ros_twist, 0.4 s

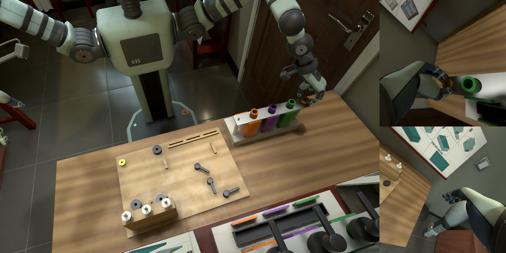R 475 -330 1138, 1 1 -100, 96 -29 0, 81, tips 13 -10 103, 18 89 104, 3 90 105, -11 90 102. L 492 506 936, -1 0 -100, -75 -66 1, 20, tips 13 -23 104, 20 -56 105, 5 -56 105, -8 -34 55. Base. Camera 852 -3 1536, -52 12 -84, 28 96 -3

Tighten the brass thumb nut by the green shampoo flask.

right_twist: {linear: {x: 0.001, y: 0.003, z: 0.000}, angular: {x: 0.00, y: 0.00, z: 0.00}}
right_gripper: {position: 0.081}
right_thumb: {thumb_x: 0.000, thumb_y: 0.000, thumb_z: 0.000}
right_index: {index_x: 0.000, index_y: 0.000, index_z: 0.000}
right_middle: {middle_x: 0.000, middle_y: 0.000, middle_z: 0.000}
right_ring: {ring_x: 0.000, ring_y: 0.000, ring_z: 0.000}
left_twist: {linear: {x: 0.001, y: 0.003, z: -0.003}, angular: {x: -0.01, y: 0.02, z: -2.05}}
left_gripper: {position: 0.004}
left_thumb: {thumb_x: 0.000, thumb_y: -0.010, thumb_z: -0.003}
left_index: {index_x: -0.001, index_y: 0.010, index_z: -0.002}
left_middle: {middle_x: 0.002, middle_y: 0.005, middle_z: 0.000}
left_ring: {ring_x: 0.000, ring_y: 0.000, ring_z: -0.010}
cmd_vel: {linear: {x: 0.000, y: 0.000}, angular: {z: -0.002}}
